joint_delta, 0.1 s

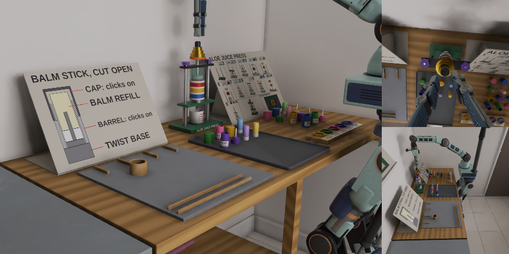R joints -13 53 17 34 -13 94 2, 652 203 372, 1 1 -100, 35 -94 -1, 29. Torso joints 383. Base. Camera -432 1429 441, 65 -71 -26, -74 -68 1

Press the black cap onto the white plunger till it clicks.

R531414521646503446517540
